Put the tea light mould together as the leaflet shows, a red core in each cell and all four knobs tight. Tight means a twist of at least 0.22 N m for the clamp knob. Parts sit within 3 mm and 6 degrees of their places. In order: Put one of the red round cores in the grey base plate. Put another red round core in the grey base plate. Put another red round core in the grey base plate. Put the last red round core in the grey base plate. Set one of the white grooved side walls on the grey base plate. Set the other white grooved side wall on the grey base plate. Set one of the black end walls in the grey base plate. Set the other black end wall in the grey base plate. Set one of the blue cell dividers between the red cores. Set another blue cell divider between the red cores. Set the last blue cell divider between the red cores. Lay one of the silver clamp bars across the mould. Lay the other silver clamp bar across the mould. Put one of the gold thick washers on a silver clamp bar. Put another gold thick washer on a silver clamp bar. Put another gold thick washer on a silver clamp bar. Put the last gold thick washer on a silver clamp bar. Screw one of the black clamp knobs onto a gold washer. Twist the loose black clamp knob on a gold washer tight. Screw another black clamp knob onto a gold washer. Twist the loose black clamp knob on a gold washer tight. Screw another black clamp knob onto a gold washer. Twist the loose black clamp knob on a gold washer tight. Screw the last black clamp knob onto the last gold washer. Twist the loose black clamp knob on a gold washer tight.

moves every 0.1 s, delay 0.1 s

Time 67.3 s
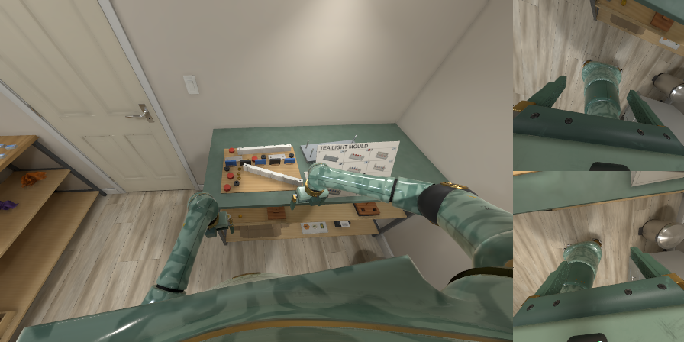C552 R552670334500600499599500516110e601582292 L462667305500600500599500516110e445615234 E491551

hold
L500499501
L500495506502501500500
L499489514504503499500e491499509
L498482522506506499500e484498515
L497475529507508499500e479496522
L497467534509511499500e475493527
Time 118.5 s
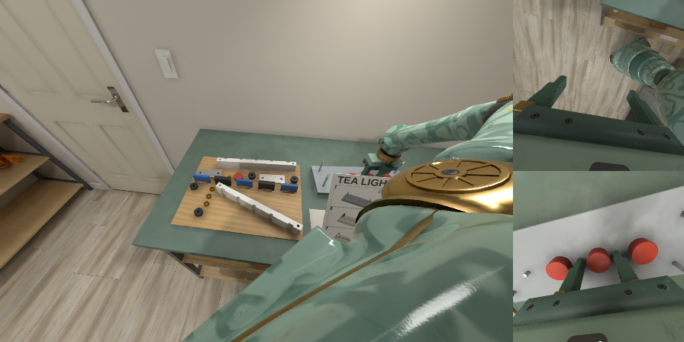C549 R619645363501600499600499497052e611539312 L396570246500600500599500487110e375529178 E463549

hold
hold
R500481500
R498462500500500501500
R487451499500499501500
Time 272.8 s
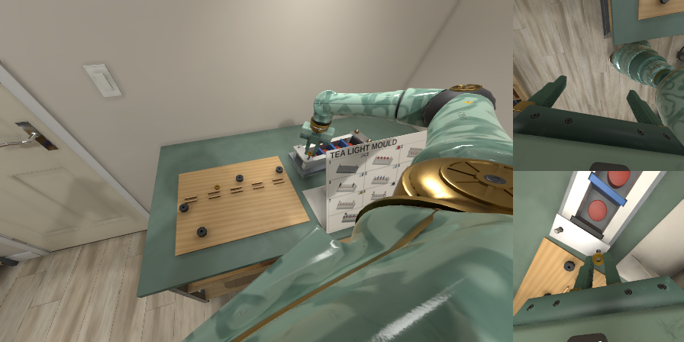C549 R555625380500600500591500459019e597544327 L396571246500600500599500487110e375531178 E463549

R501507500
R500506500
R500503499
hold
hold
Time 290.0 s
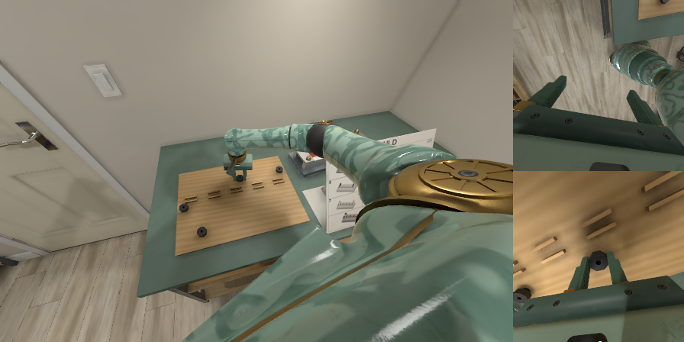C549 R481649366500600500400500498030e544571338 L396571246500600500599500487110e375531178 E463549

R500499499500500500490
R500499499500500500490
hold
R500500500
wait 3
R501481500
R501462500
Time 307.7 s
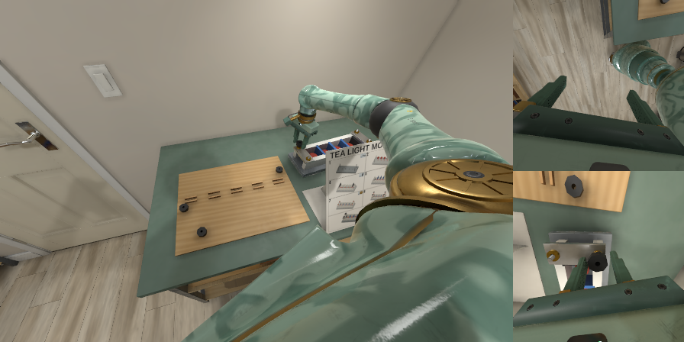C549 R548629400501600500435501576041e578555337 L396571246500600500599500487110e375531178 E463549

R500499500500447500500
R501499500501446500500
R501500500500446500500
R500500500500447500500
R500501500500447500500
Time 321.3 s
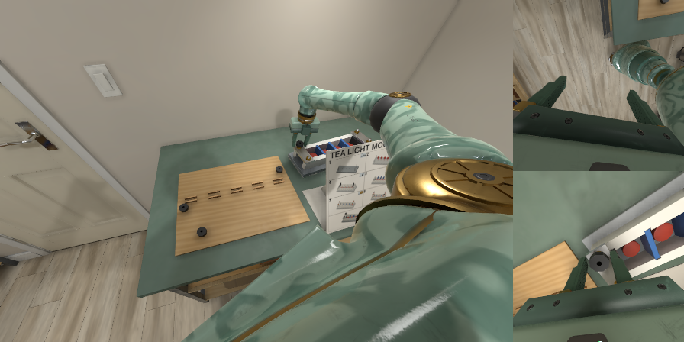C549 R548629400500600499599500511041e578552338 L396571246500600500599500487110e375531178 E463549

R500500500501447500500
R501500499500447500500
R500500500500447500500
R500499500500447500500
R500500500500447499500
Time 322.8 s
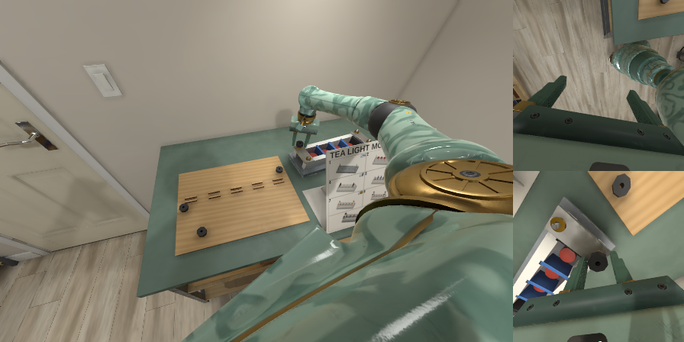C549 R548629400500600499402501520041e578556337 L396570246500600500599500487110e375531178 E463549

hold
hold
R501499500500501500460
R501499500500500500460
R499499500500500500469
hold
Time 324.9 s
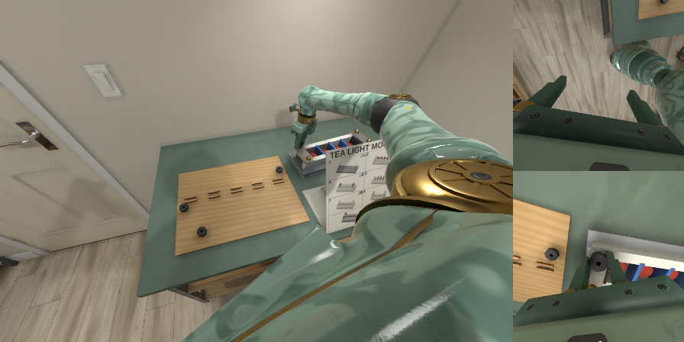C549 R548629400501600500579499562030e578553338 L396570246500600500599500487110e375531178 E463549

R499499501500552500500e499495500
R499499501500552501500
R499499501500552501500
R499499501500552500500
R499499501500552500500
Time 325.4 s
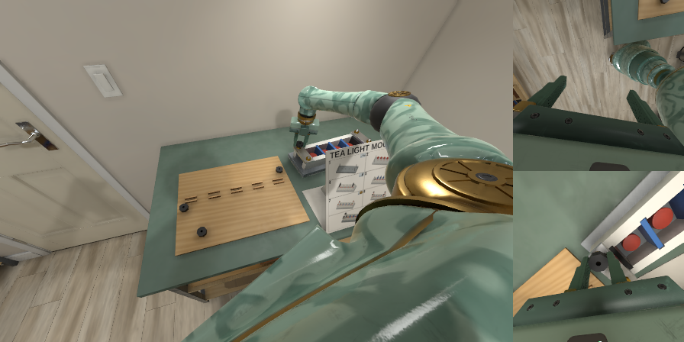C549 R548629400501600499596499472030e577552338 L396571246500600500599500487110e375531178 E463549

R499499501500541500500
R499499501500521500500
hold
hold
R499499501501502501514
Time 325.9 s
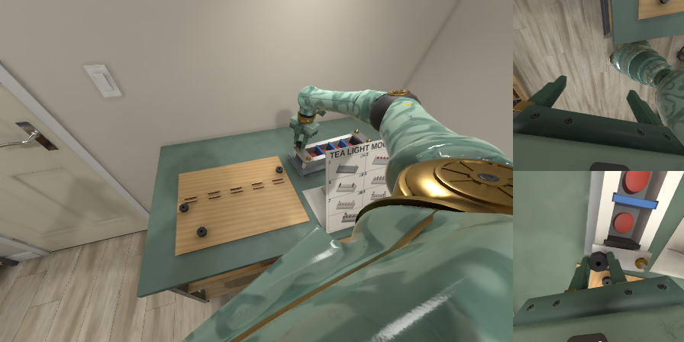C549 R548629400501600499568499427030e577552338 L396571246500600500599500487110e375531178 E463549

hold
hold
hold
R500497499500499500500
R499483498500494500500
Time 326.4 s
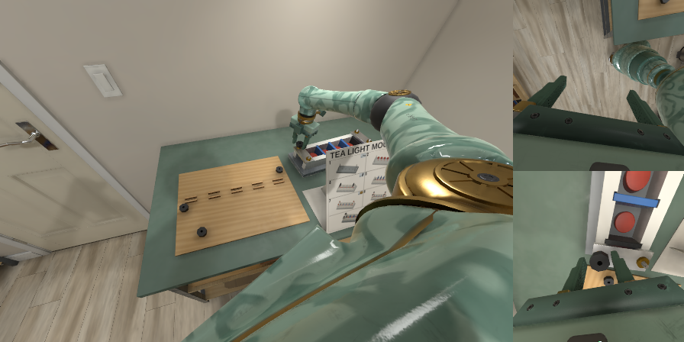C549 R548629400500600500567500426044e577551338 L396571246500600500599500487110e375531178 E463549

R495469496500486500500
R482469488500474500500e507485499
R468477480500463499505
R459487475500458499500
R456495473499457500500
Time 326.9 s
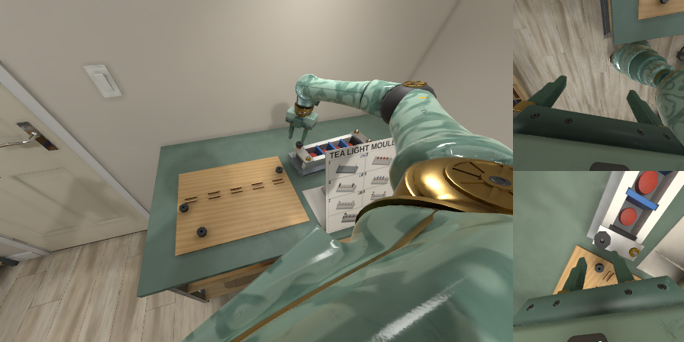C549 R541618396501600501589500454044e580546337 L396571246500600500599500487110e375531178 E463549

R455500473499457500500
R454500473499457500500
R455500472500458500500
R455500473500458500500
R455500473500458500500
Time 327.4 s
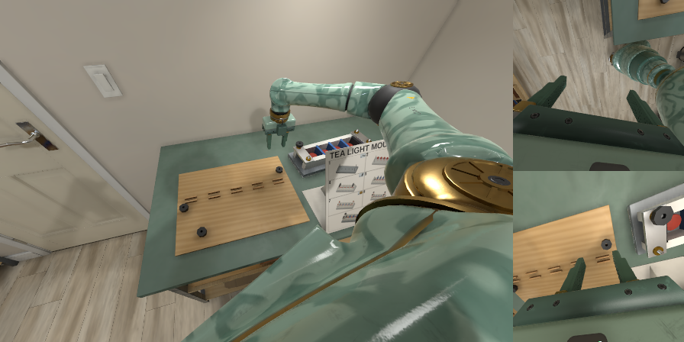C549 R517617381501600500595499530049e575548340 L396571246500600500599500487110e375531178 E463549

R455500473499458500500
R455500473499458500500
R455500473500458500500e470503506
R455499473500458501500
R455499473500458500500
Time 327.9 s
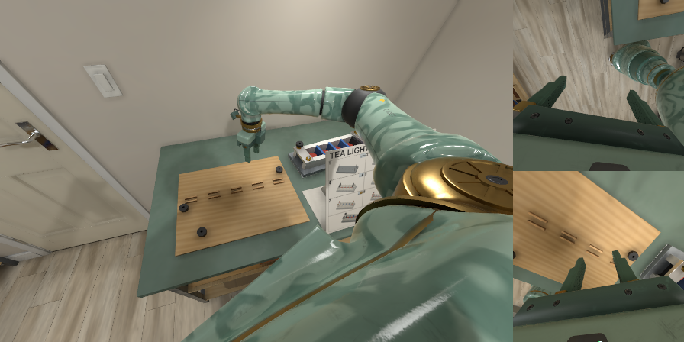C549 R493617367501600500546500589049e560551343 L396571246500600500599500487110e375531178 E463549

R456499473500458500500
R455500473500458501500
R455500473500458501500
R455500473501458500500
R456499473501458500500
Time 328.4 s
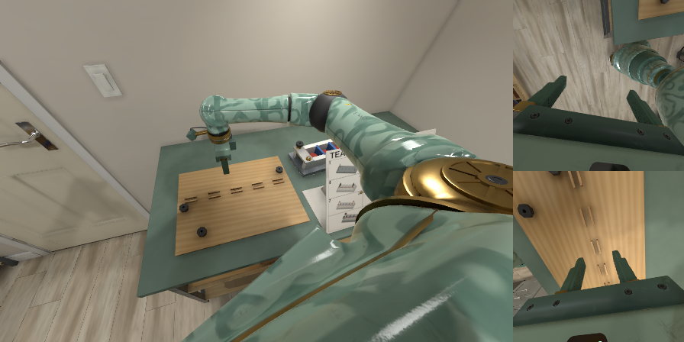C549 R469617353500600500470500595049e540554343 L396571246500600500599500487110e375531178 E463549

R456499473500458501500
R456500473500458501500
R455500474501458500500
R455501474501458500500
R458506474500459501500
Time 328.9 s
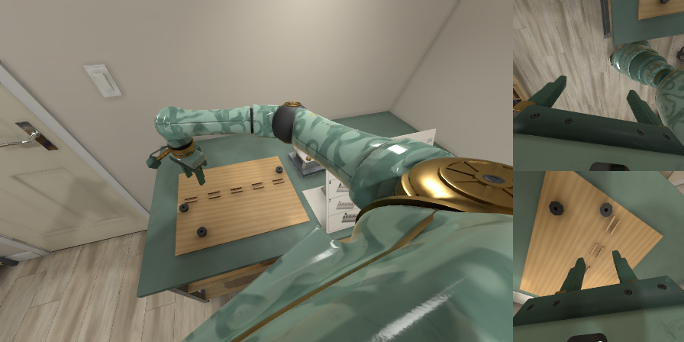C549 R445617339501600500411501546049e517558336 L396571246500600500599500487110e375531178 E463549

R467522480500462501500
R478538487501467501500
R489546494501480501500
R497545499
R501537502
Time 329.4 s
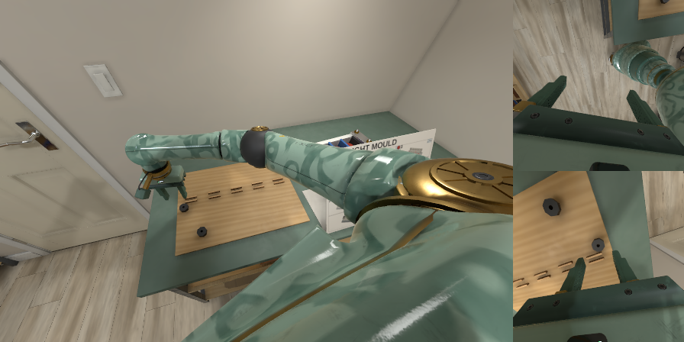C549 R430630329501600500401501486049e501567324 L396571246500600500599500487110e375531178 E463549

R501527502
R501515501
hold
hold
hold
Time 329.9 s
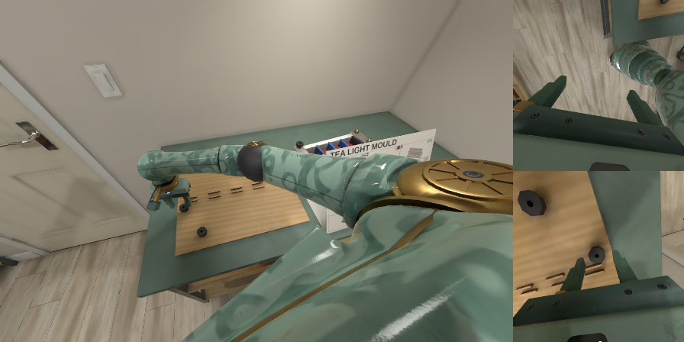C549 R430642329500600500401500486049e500572320 L396571246500600500599500487110e375531178 E463549

hold
R501504500500499500500
R502508501
R502510501
R501510500
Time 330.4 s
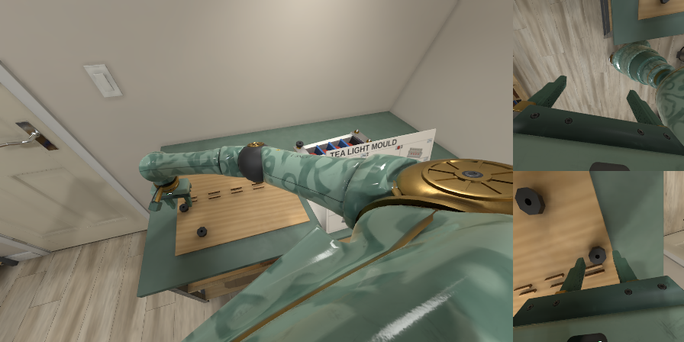C549 R430644330500600500401500485049e500573319 L396571246500600500599500487110e375531178 E463549

R501510500
R501509500
hold
R500502499
hold
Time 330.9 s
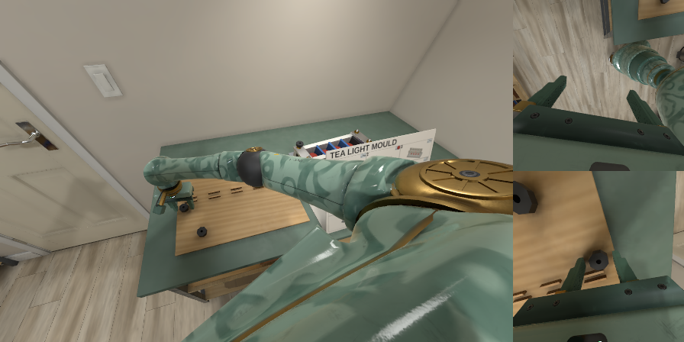C549 R431649330500600500401500485049e500575317 L396571246500600500599500487110e375531178 E463549

R500500500500500500460
R500499500500500500460
R500499500500500500469
hold
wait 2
R501480499
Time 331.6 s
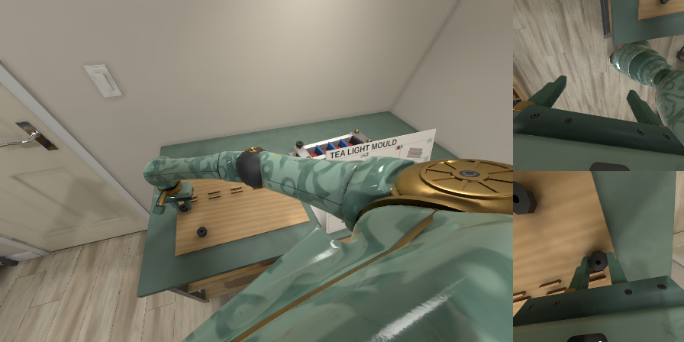C549 R430649330500600500401500485030e499575317 L396571246500600500599500487110e375531178 E463549

R501460499
R501444500e508475521
R503439501e508470522
R517444506499496499500
R535457513499493499500
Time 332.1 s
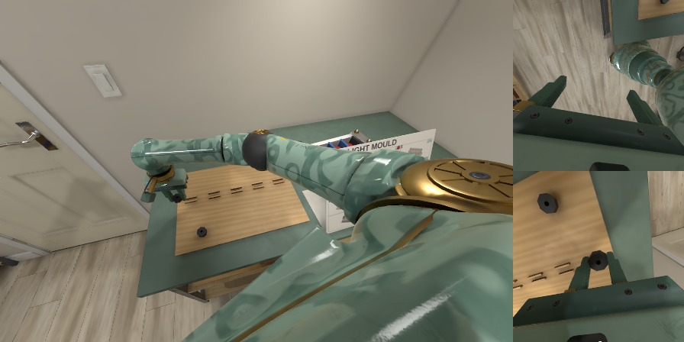C549 R431628330499600501401499485030e503566326 L396571246500600500599500487110e375531178 E463549

R550476520500491500500
R559492524500491499500
R563500525499491499500
R563501525499491499500
R563501525500491499500
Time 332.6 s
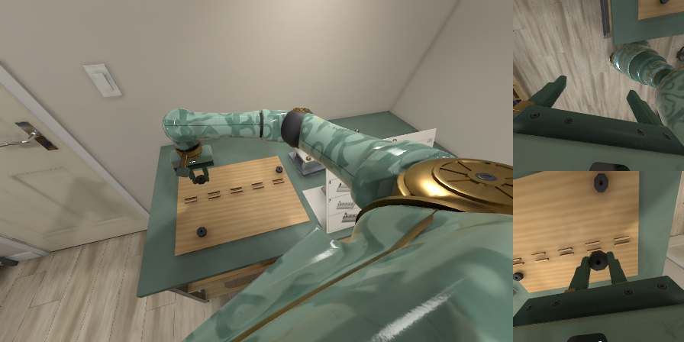C549 R456617340499600501404499471030e529562339 L396570246500600500599500487110e375531178 E463549

R563501525500491499500
R563502525499491499500
R563502525499492499500
R563501526500492500500
R562501525500491500500
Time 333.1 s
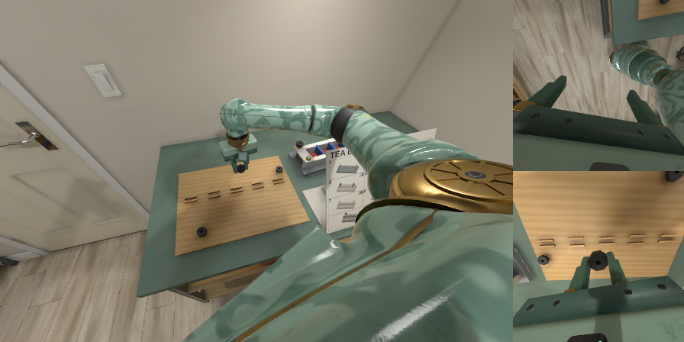C549 R489618354500600500410500456030e560561341 L396570246500600500599500487110e375531178 E463549

R562501525500491499500
R562501525500491499500
R561501525501491500500
R561501525501492500500
R561501524500492500500
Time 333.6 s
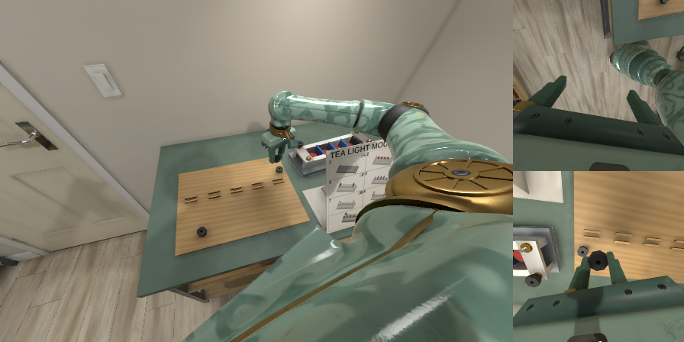C549 R521619367500600500419500442030e585556333 L396570246500600500599500487110e375531178 E463549

R559501523500492499500
R551501521501493499500
R543501518501494500500
R531500513500495500500
R521500508500497500500
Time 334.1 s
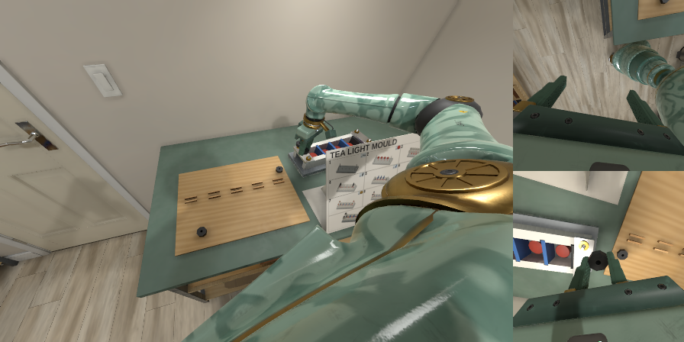C549 R550619379500600500427500431030e597549326 L396570246500600500599500487110e375531178 E463549

R510500504
R504500501
hold
R500499499500499500500
hold
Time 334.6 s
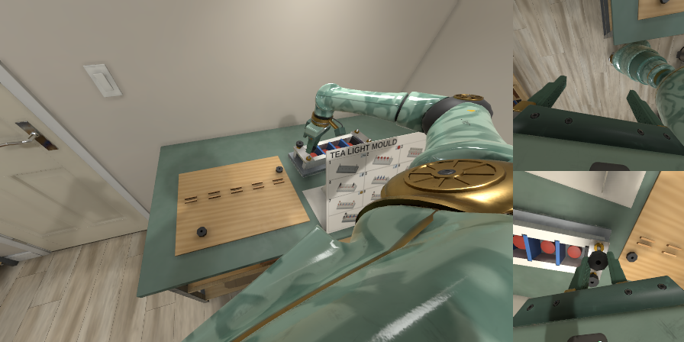C549 R556620381500600500429500429030e599548325 L396570246500600500599500487110e375531178 E463549

hold
R499505499500500499500
R499510499
R500511499
R500509499
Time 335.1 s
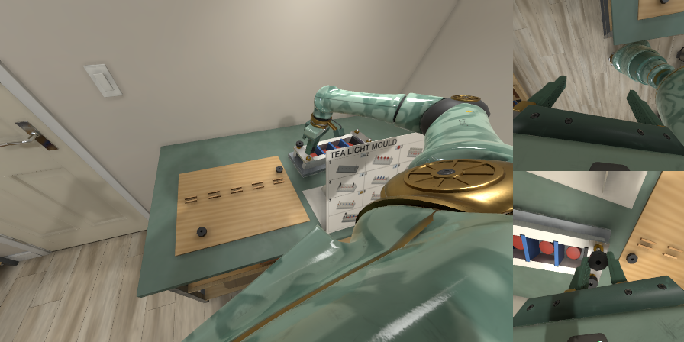C549 R555622381501600500430500429030e598549326 L396570246500600500599500487110e375531178 E463549

R500508499
R500506500
R500505500
R500505500
R500506499
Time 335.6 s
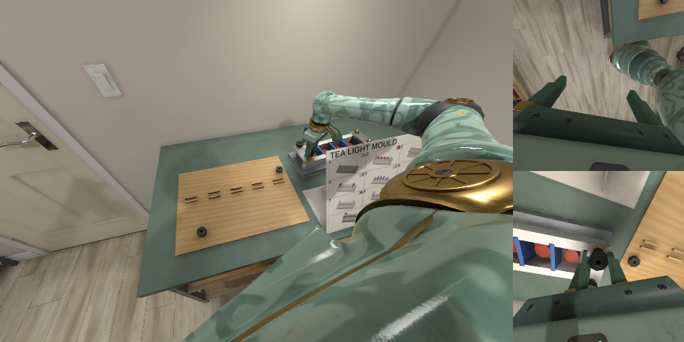C549 R555626381501600500430500429030e597550326 L396570246500600500599500487110e375531178 E463549

R500505499
R500503500
hold
hold
hold
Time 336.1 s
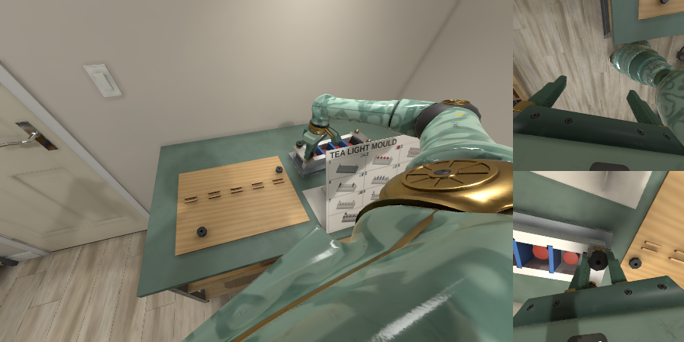C549 R555628381501600500430501429030e597551326 L396570246500600500599500487110e375531178 E463549

hold
R500501500500504500500
R500501500500522500500
R500501500500542500500
R499501500500551500500
R499501500500553500500
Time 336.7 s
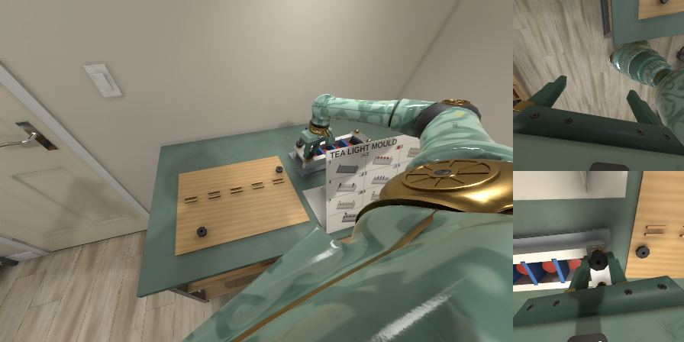C549 R555628381501600500407501462030e597551326 L396570246500600500599500487110e375531178 E463549

R499501499500554500500
R499501499500554500500
R499501499500554501500
R498501499500554501500
R498501500500554500500e498497502
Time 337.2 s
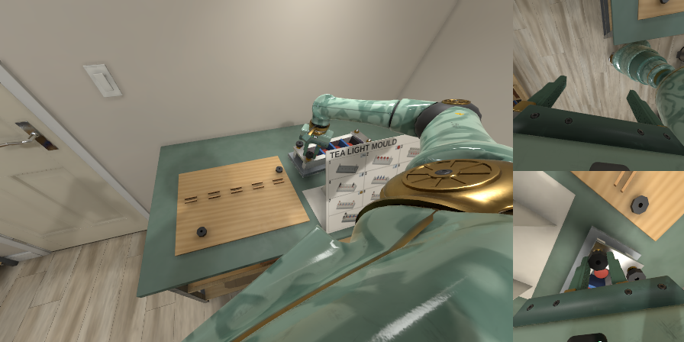C549 R556628381501600500417501556030e597551326 L396570246500600500599500487110e375531178 E463549

R498501500500554500500
R498501500500554500500
R498501500500554500500
R498501500500554500500
R497501501500554500500
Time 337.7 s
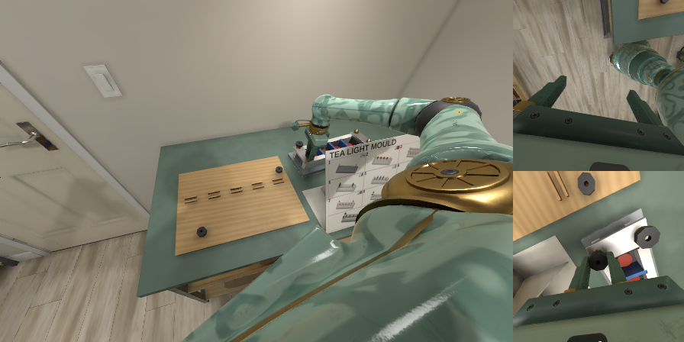C549 R556628381501600499500501600030e597550327 L396571246500600500599500487110e375531179 E463549

R497501501500554500500
R497501501501554500500
R498501501501554500500
R498501502500554500500
R498501502501554500500
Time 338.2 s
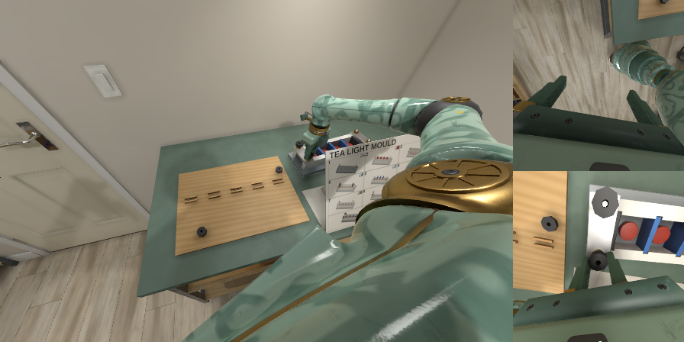C549 R556628381501600499583500556030e597550327 L396571246500600500599500487110e375531179 E463549

R498501502501554500500
R498501502501554500500
R498501502501554500500
R499500502501554500500
R499500502500554500500
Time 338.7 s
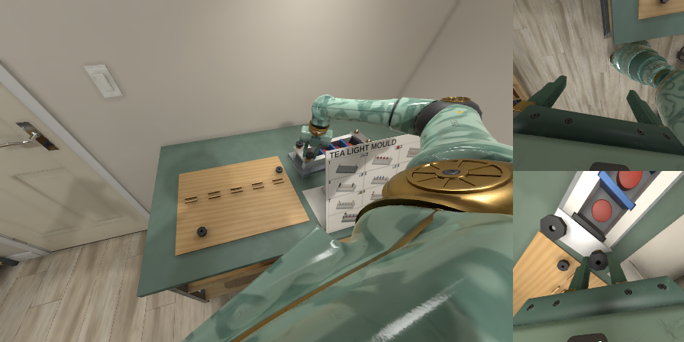C549 R555628381501600499592499462030e597550327 L396571246500600500599500487110e375531179 E463549

R499500502500554500500
R499500502501554500500
R500500502500554500500
R500500501500551500500
R500500501500533500500
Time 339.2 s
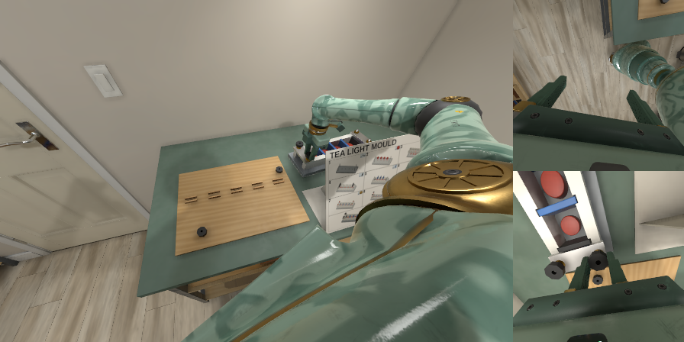C549 R555628381500600499520499402030e597550327 L396571246500600500599500487110e375531179 E463549

hold
hold
hold
R500500501500500499511
hold
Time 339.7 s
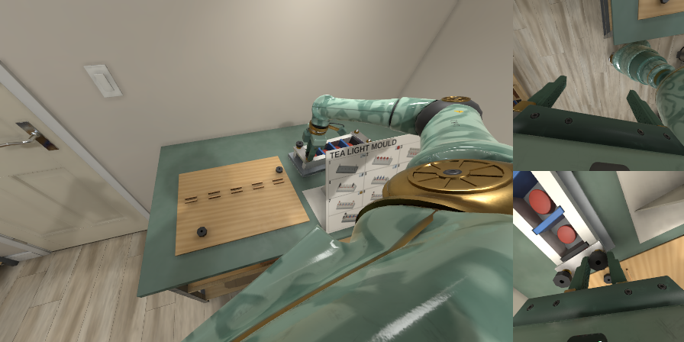C549 R555628381500600499501499400031e597550327 L396571246500600500599500487110e375531178 E463549

R500500500500500500500
hold
R500499499500489500500e499496502
R500500500500468500500
R500500500500452500500
